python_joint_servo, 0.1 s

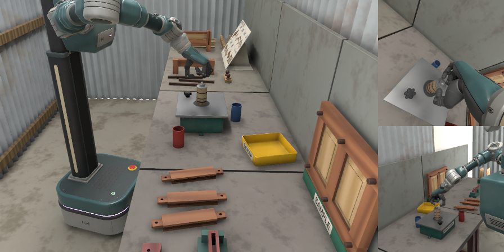R joints 112 36 -120 117 59 -52 76, 527 -25 185, 1 0 -100, 95 32 1, 17, tips 17 24 106, 17 69 107, 6 44 75, -10 40 66, -22 39 60. Torso joints 579. Base. Camera 826 -1179 634, -24 84 -48, 96 29 1
arm.servo_j([1.950, 0.630, -2.099, 2.036, 1.029, -0.899, 1.334])
arm.gripper.move(0.017)
arm.move_thumb(0.017, 0.024, 0.106)
arm.move_index(0.017, 0.069, 0.107)
arm.move_middle(0.006, 0.044, 0.075)
arm.move_ring(-0.010, 0.040, 0.066)
arm.move_little(-0.022, 0.039, 0.060)
torso.move(0.579)
base.move(0.000, 0.000, 0.000)

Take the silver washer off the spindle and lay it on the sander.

arm.servo_j([1.962, 0.593, -2.092, 2.021, 1.028, -1.011, 1.498])
arm.move_middle(0.006, 0.044, 0.074)
arm.move_ring(-0.010, 0.040, 0.067)
arm.move_little(-0.021, 0.040, 0.059)
torso.move(0.577)
